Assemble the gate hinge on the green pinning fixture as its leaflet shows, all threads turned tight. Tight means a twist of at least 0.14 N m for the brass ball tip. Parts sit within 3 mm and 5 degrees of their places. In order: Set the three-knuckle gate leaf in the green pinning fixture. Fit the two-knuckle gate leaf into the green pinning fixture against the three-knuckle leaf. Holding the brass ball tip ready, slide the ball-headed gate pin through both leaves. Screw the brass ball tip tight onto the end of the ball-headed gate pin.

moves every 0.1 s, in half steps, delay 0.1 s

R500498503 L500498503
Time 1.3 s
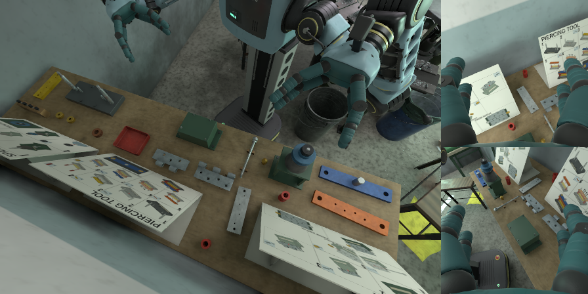C565 R446595376560548436422518440112t519434631i519566631m481566631r481434631e421621467 L537574298440541432431516571112t519566631i519434631m481434631r481566631e610615343

R500494503 L500492503
R500480503e500482497 L500478503e500480500
R500462503e500464500 L501460504e500462500
R501446504e500448500 L501446504e500448500
R501444504e500444500 L501444504e500446500
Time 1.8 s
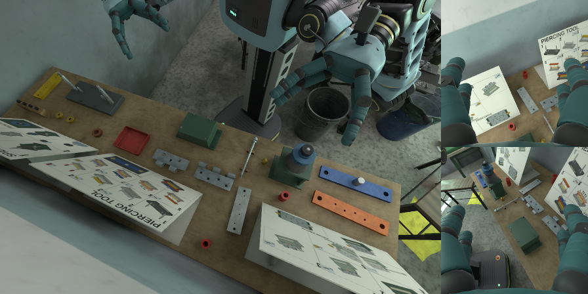C565 R446590376560548436422518440112t519434631i519566631m481566631r481434631e421616466 L537568298440542432431516571112t519566631i519434631m481434631r481566631e610610343

R501452504e501450501 L501450504e499452501
R500468503e501468501 L500468503
hold
hold
hold
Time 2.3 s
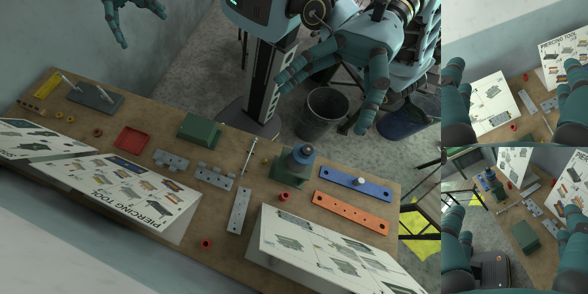C565 R446584376560548436422518440112t519434631i519566631m481566631r481434631e421610467 L537562298440542432431516571112t519566631i519434631m481434631r481566631e610604343

hold
hold
B501499502
B503497510
B508493523
B514488538
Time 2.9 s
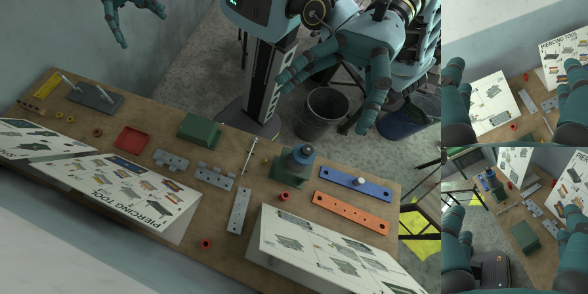C565 R446583375561548437423518439112t519434631i519566631m481566631r481434631e419610463 L539562298441541431430516569112t519566631i519434631m481434631r481566631e611604345

B519483552
B523480563
B526478571
B527477575
L503498503 B527476576
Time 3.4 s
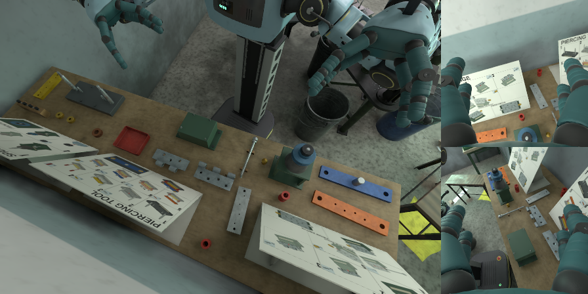C565 R449584355573548451438518424112t519434631i519566631m481566631r481434631e403610433 L555562300457542420417516553112t519566631i519434631m481434631r481566631e617604362

B527477574
B525479569
B522481560
B518484549
B513489536
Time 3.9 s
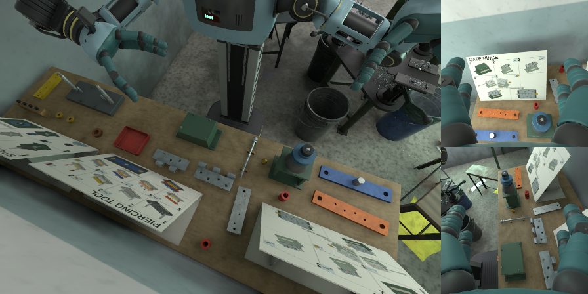C565 R458584333583548471458518411112t519434631i519566631m481566631r481434631e394609400 L575562306478542412406516531112t519566631i519434631m481434631r481566631e619604381

B507494521
hold
hold
hold
hold
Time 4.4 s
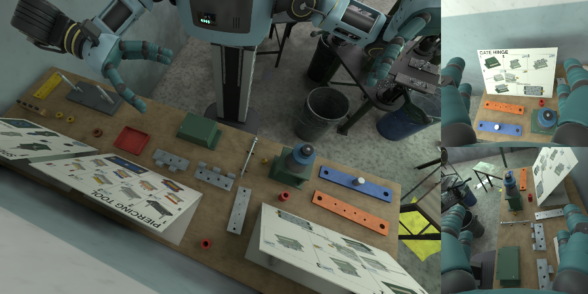C565 R461583330584548475463518409112t519434631i519566631m481566631r481434631e394610395 L579562308483541411405516526112t519566631i519434631m481434631r481566631e619604384

hold
hold
Le493506487
hold
R500502503t500509500i500491500m500491500r500509500 L496504504501502499500t500490500i500510500m500510500r500490500e487514479
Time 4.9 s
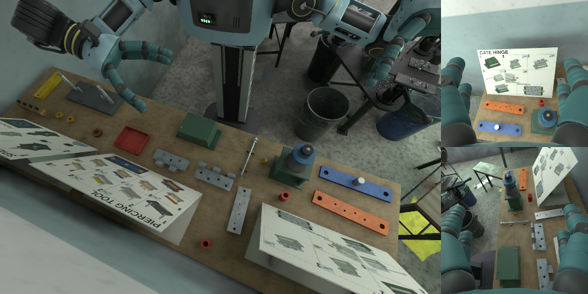C565 R461583329584548475463518409112t519434631i519566631m481566631r481434631e394610395 L579562308483542411405516526112t519566631i519434631m481434631r481566631e619605382

R500512500500500503500t500512500i500488500m500488500r500512500 L484518504503504494500t500488500i500512500m500512500r500488500
R501526496500500506500t500511500i500489500m500489500r500511500 L470538504509510489500t500489500i500512500m500512500r500488500
R503542492500500508500t500511499i500490499m500490499r500510499 L453564504514516483500t500489500i500511500m500511500r500489500
R504556487498500510500t500511500i500489500m500489500r500511500 L439588507520524478500t500489500i500511500m500511500r500489500
R507572485498500513500t500511500i500489500m500489500r500511500 L424608508521530473500t500489500i500511500m500511500r500489500
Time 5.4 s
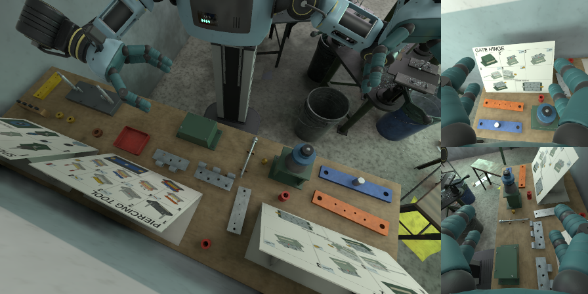C565 R462588328583551475462517409087t519449631i519552631m481552631r481448631e394611396 L574570308480548414408521533087t519551631i519448631m481448631r481552631e617608381

R507586482498500516500t500512500i500488500m500488500r500512500 L415620508524536471500t500489500i500511500m500511500r500489500
R509596480501500518500t500512500i500489500m500489500r500511500 L411626509524540471500t500489500i500511500m500511500r500489500
R509604477500500520500t500512500i500489500m500489500r500511500 L411628506526542472500t500489500i500511500m500511500r500489500
R510606476500500520500t500512500i500488500m500488500r500512500 L409628505526544472500t500488500i500511500m500511500r500489500e503486494
R510606476500498520500t500512500i500488500m500488500r500512500 L408628501526548472500t500488500i500512500m500512500r500488500e504462482
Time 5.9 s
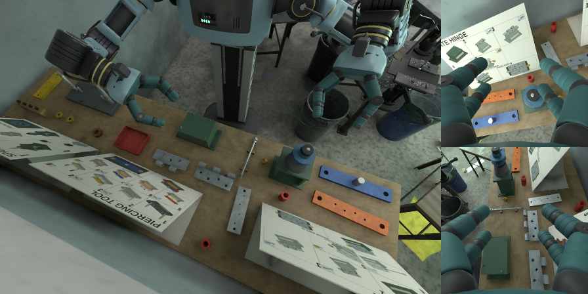C565 R463608323576560475461512409053t519467631i519537631m481537631r481463631e396616397 L556596309472566431426531560054t519534631i519464631m481464631r481536631e617609382

R510606476500498520500t500512500i500488500m500488500r500512500 L408626495527552473500t500487500i500512500m500512500r500488500e499454465
R510606476500500520500t500512500i500487500m500487500r500513500 L411628489527554476500t500487500i500513500m500513500r500487500e478482446
R510606476500500520500t500506500i500487500m500487500r500513500 L411626481527558479500t500494499i500513499m500513499r500487499e448532427
R510606476501500521500t500505500i500494500m500494500r500506500 L407624477527562482500t500494499i500506499m500506499r500494499
R512606475501500521500i500494500m500494500r500506500 L403622469526568483500t500497500i500506500m500506500r500494500
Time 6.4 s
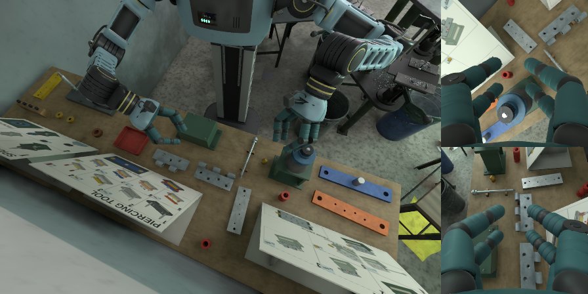C565 R466631318567570477461507408020t519482631i519519632m481519632r481481632e400621396 L536624307465584458460527588021t519518631i519481631m481481631r481519631e611610371

R510602476500500520500t500506499i500494498m500494498r500506498 L400620464527572485500t500495499i500506498m500506498r500494498
R510596479498498518500t500501500i500497500m500497500r500503500 L401618457527574490500t500499500i500502500m500502500r500498500
R507586482500498517500i500499500m500499500r500501500 L406612455527574493500i500501500m500501500r500499500
R507574485498500516500 L414602455524568499500
R507560487498500513500 L428586461520558500500
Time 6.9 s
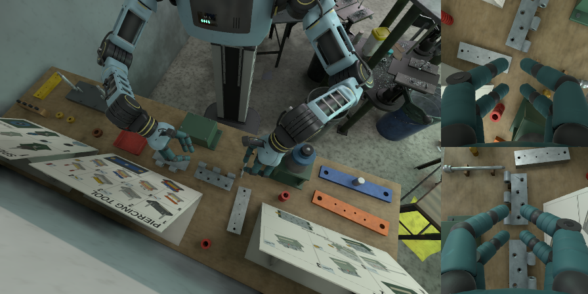C565 R468652312558579478462502408013t519485631i519515631m481515631r481485631e406624393 L516650299460592497512508599014t519515631i519485631m481485631r481515631e586620354

R504544493498500510500 L445564470514544503500
R504528496 L462540481508530503500
R501514499 L480520491
L494506497500506500500
R500500503 L500500500
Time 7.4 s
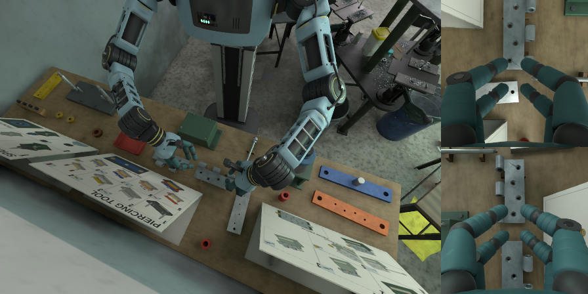C565 R468661310553582478462500408014t519485631i519515631m481515631r481485631e408625392 L507661295461590517538499592014t519515631i519485631m481485631r481515631e572619348

hold
hold
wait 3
R501496504
L501498504
hold
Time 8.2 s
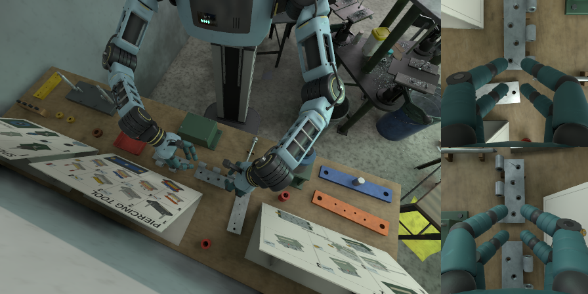C565 R468660310553582478461500408014t519485631i519515631m481515631r481485631e408625392 L507661294461591516538500592014t519515631i519485631m481485631r481515631e572619348

hold
hold
R501516501 L497514503499500499500
R504534501 L493532504497500494500
R507558501 L489558506496500493500
R510572499 L487572507494500491500
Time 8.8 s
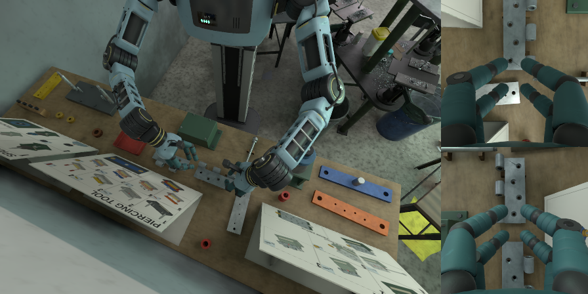C565 R469664310553582478461500408014t519485631i519515631m481515631r481485631e409627393 L506664295463591516538500592014t519515631i519485631m481485631r481515631e571620349

R508578500 L489578506496500493500
R507574501e520514500 L491574506497500494500
R504560501 L496562504e474518508
R501548501 L497548506
R503528500 L496528504
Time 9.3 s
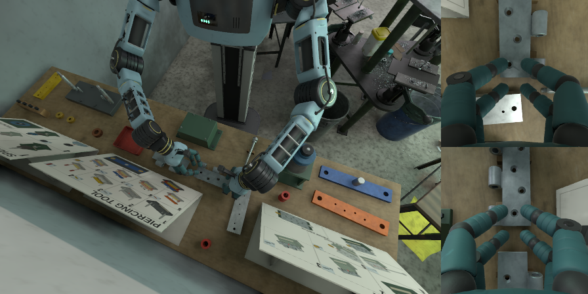C565 R470679310553582478462500408014t519485631i519515631m481515631r481485631e413630394 L504680295466593514539500592014t519515631i519485631m481485631r481515631e566624350

R507512501 L494514506
R510502499 L490502507
R514500497 L487498507
R516498496 L486498508
R516496496500500500500 L484498507
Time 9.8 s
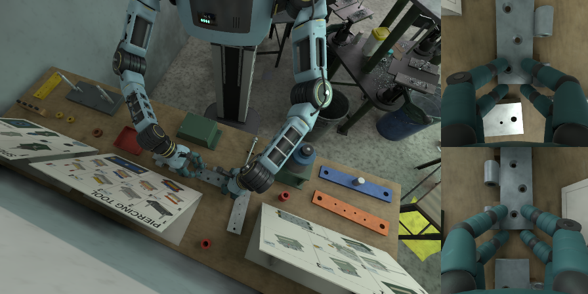C565 R472682309553582478462500408014t519485631i519515631m481515631r481485631e414630393 L503683296467593514538500592014t519515631i519485631m481485631r481515631e565625351

L484496510
Rm500501500
hold
Rr500499500 L486496508
hold
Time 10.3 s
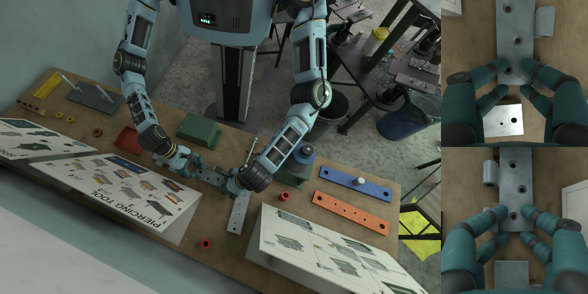C565 R472682309552583479461500408014t519485631i519515631m481514630r481485631e415630392 L503683296468594514538500592014t519515631i519485631m481485631r481515631e565625351

Rm500502501 Lr500500501
R513488499r500499501 L486488508
R513472499 L486472508m500501501
R513450499 L487450510500500503500
R513426502 L486426511
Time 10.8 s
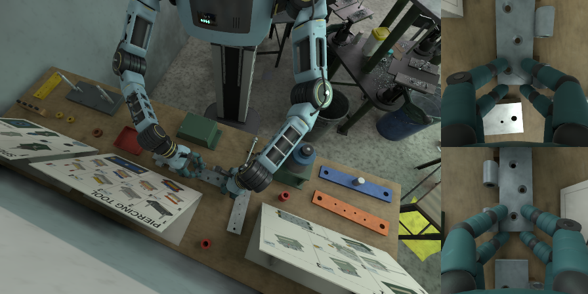C565 R472679309552583478461500408014t519485631i519515631m481514630r481486631e414629392 L503680296468594513538500592014t519515631i519485631m481485631r481515631e566624350

R507410513 L480410522
R498402530m500503502 L473402538
R488410554r500498502 L461412563
R477430579 L451432587
R468456599r500497502 L441456608m500501499e506522514
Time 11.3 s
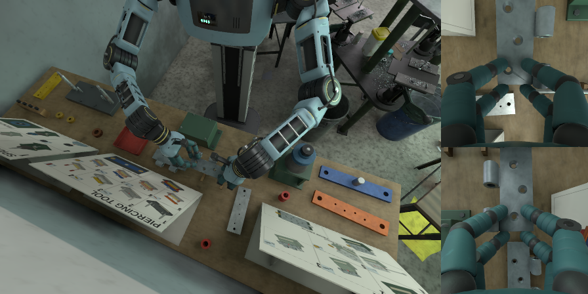C565 R468662317551583478461499408014t519485631i519515631m481515631r481486631e404626397 L499662303468594512538501593014t519515631i519485631m481485632r481515631e571621350

R462476610 L437476621r500501500e498532518
R461490614r500496501e430492591 L435488625e493534521
R461496614 L435494625e489532520
R464500609r500496501 L438498620e484530518
R468504599 L442502610
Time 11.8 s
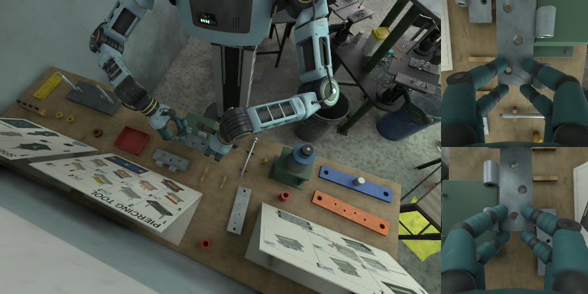C565 R457659340552583477461499408014t519485631i519515631m481515631r481486631e389624417 L488660327468594512538501593014t519515631i519485631m481485631r481515631e572627354

R480510576r500496502 L454510587
R492518549m500503501 L466518559
R504520524r500496502 L478520535
hold
Rr500495502 L489504511
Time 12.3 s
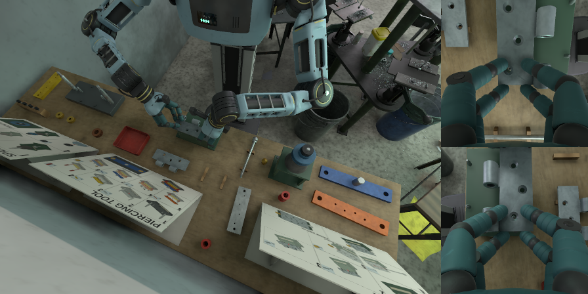C565 R452662351552583478461500408014t519485631i519515631m481514631r481486631e384620428 L483663338468594513538500592014t519515631i519485631m481485631r481515631e570631356

R514500500
hold
Rm500504501
hold
R514498497 Lm500500501
R514502497 L489500508500500503500
R516504496497498494500 L489502508500498500500
R516508496496498493500r500495501 L491504508m500499500r500499500
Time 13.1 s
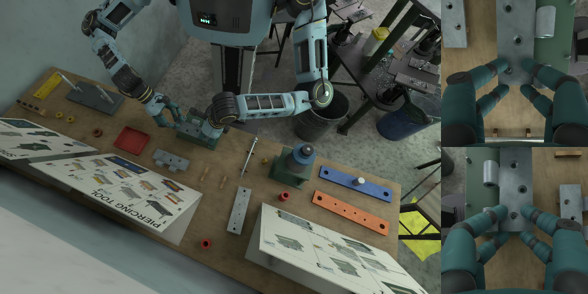C565 R452663351552583479461500408014t519485631i519515631m481514631r481485631e384620428 L483664338468594513538500592014t519515631i519485631m481485631r481515631e570631356

R516510496m500504501 L491504508500498500500
R516514499 L491508508
R516516499497500494500r500494502 L489514508
R516516499m500505502 L489516508
R516514499 L490516507
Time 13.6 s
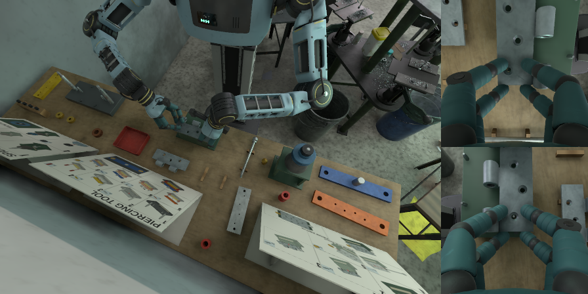C565 R453666351554581478462500407014t519485631i519515631m481515630r481485631e384621429 L483666338470595512537500593014t519515631i519485631m481485631r481515631e570631357

hold
Lr500500501
Lm500499501
R514500497
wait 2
R507500501r500493503 L496498507
R499500504 L504498501
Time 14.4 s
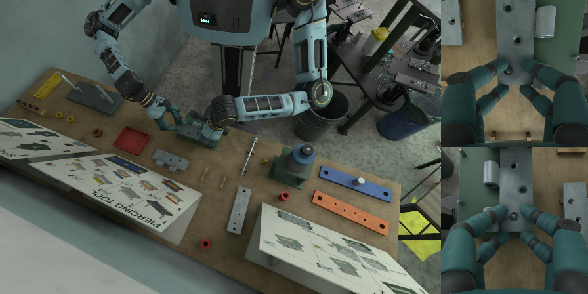C565 R453667351554581478462500408014t519485631i519515631m481515631r481485631e384622429 L483668338470595512537500593014t519515631i519485631m481485631r481515631e570632357

R489488508m500505503 L514486497
R479470513m500504502r500495502 L524470493
R463444502m500500501r500499500 L517446480501500504500
R452426485m500497499r500504499 L497426466503500509500m500501499r500500499e486480480
R433440451501500501500m500496498r500505498 L458440440507500516500
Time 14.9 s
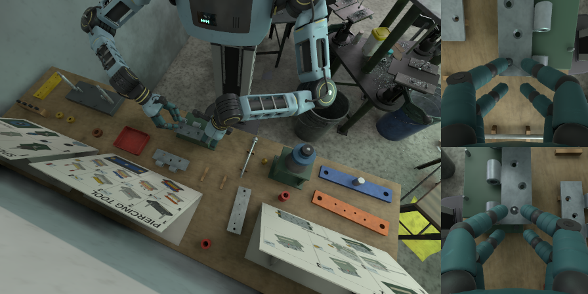C565 R448662352555580477462500408014t519485631i519515631m481519633r481479633e381617432 L486662336468594512537501593014t519515631i519485631m481484632r481515632e572629355

R413476420503500503500r500505498 L423476416511502526500
R403508404 L405508406512502530500
R406520404500500503500 L405522409511500528500
R424518423 L423520427507498524500
R447512446499502504500 L444514449504498518500
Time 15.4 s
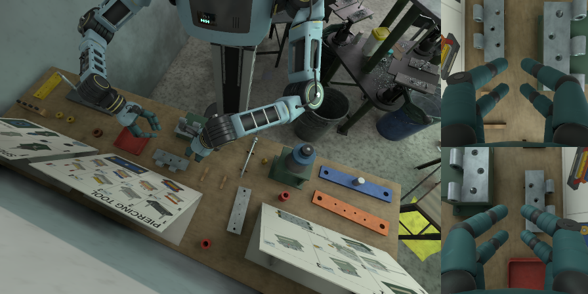C565 R430659335555581479462501407014t519485631i519515631m481515631r481484631e384619421 L469659318453586521539498592014t519515631i519485631m481485631r481515631e555626351

R469508469 L469508471501498513500
L487504487
L497502497
hold
hold
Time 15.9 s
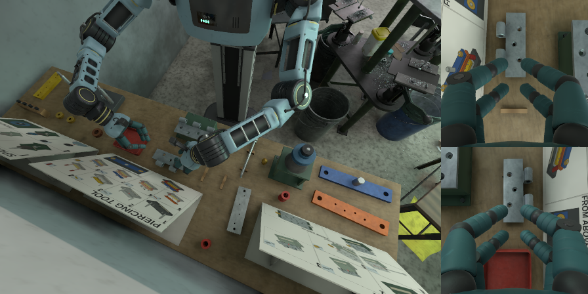C565 R424660329553582478462500408014t519485631i519515631m481515631r481485631e386619418 L463660313447582522538500592014t519515631i519485631m481485631r481515631e551624350

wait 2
L503500500
L506500500
hold
L504498501
hold
